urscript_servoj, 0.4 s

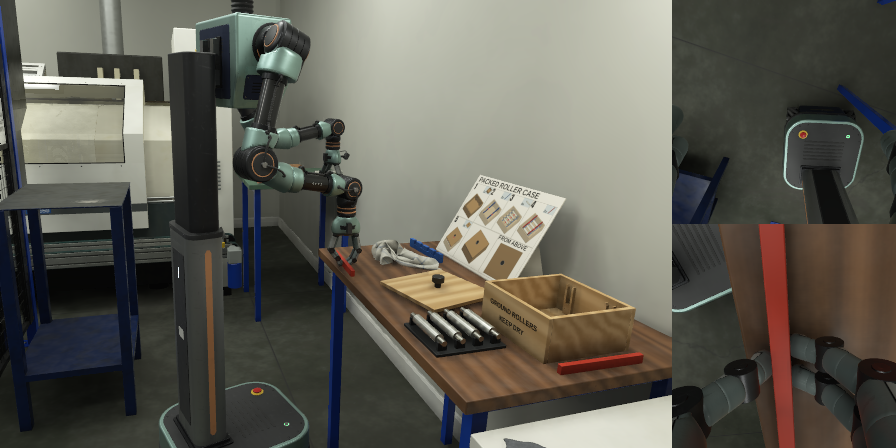R joints -24 2 103 2 -79 20, 275 -249 16, 0 0 -100, 94 -34 0, 6, tips 0 -13 145, 12 9 146, -12 9 146. L joints 24 0 77 0 -101 90, 544 238 160, 0 0 -100, 0 -100 0, 126, tips 0 75 145, 12 -74 147, -12 -74 147. Torso joints 945. Base. Camera -624 -1506 525, 55 80 -24, 83 -56 3
servoj([-0.4119, 0.0422, 1.7956, 0.0407, -1.3834, 0.3541]) # right
rq_move(244) # right
set_thumb([0.000, -0.013, 0.145]) # right
set_index([0.012, 0.009, 0.146]) # right
set_middle([-0.012, 0.009, 0.146]) # right
servoj([0.4190, 0.0001, 1.3443, -0.0010, -1.7639, 1.5706]) # left
rq_move(0) # left
set_thumb([0.000, 0.075, 0.145]) # left
set_index([0.012, -0.074, 0.147]) # left
set_middle([-0.012, -0.074, 0.147]) # left
set_torso([0.945])
set_base([0.000, 0.000, 0.0000])

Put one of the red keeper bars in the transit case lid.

servoj([-0.4238, 0.0497, 1.8563, 0.0464, -1.4312, 0.3501]) # right
rq_move(255) # right
set_thumb([0.000, 0.017, 0.126]) # right
set_index([0.012, -0.014, 0.134]) # right
set_middle([-0.012, -0.014, 0.134]) # right
set_base([0.000, 0.000, 0.0002])
